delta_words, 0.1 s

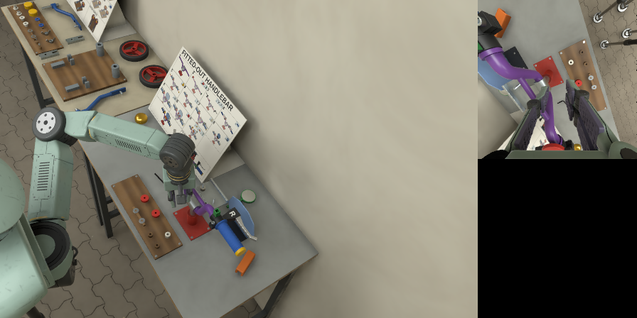R -26 1061 680, 5 99 10, -99 7 -16, 30. Base. Camera 1263, 11 78 62, 99 -14 0

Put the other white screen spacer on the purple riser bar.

R left 21 down 54 near 17 tipnear 5 cw 4 tipleft 3 B500500500
